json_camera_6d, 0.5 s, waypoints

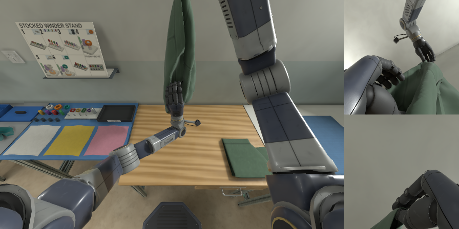R 27 -409 349, -6 -12 99, -5 -99 -12, 0, tips 14 39 125, 22 49 125, 6 49 126, -12 47 122, -28 49 110. L 28 -124 548, -3 -100 2, 12 1 99, 55, tips 15 -12 124, 21 -82 125, 4 -82 125, -12 -82 122, -28 -84 109. Base. Head 0 49. Camera 966, 0 -66 -75
{"right": {"position": [0.027, -0.409, 0.349], "rotation": [-0.997, 0.058, -0.048, -0.051, -0.991, -0.124], "gripper": 0.000, "thumb": [0.014, 0.039, 0.125], "index": [0.022, 0.049, 0.125], "middle": [0.006, 0.049, 0.126], "ring": [-0.012, 0.047, 0.122], "little": [-0.028, 0.049, 0.110]}, "left": {"position": [0.028, -0.124, 0.548], "rotation": [0.992, -0.031, -0.122, 0.122, 0.014, 0.992], "gripper": 0.055, "thumb": [0.015, -0.012, 0.124], "index": [0.021, -0.082, 0.125], "middle": [0.004, -0.082, 0.125], "ring": [-0.012, -0.082, 0.122], "little": [-0.028, -0.084, 0.109]}, "base": [0.000, 0.000, 0.000], "head": [0.002, 0.852]}

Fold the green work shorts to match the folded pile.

{"right": {"position": [0.027, -0.409, 0.348], "rotation": [-0.997, 0.059, -0.048, -0.052, -0.991, -0.124], "gripper": 0.001, "thumb": [0.019, 0.076, 0.105], "index": [0.019, 0.029, 0.116], "middle": [0.005, 0.037, 0.119], "ring": [-0.012, 0.047, 0.122], "little": [-0.028, 0.049, 0.110]}, "left": {"position": [0.027, -0.154, 0.548], "rotation": [0.992, -0.030, -0.122, 0.123, 0.014, 0.992], "gripper": 0.055, "thumb": [0.015, -0.012, 0.124], "index": [0.021, -0.082, 0.125], "middle": [0.004, -0.082, 0.125], "ring": [-0.012, -0.082, 0.122], "little": [-0.027, -0.084, 0.109]}, "base": [0.000, 0.000, 0.000], "head": [0.001, 0.852]}
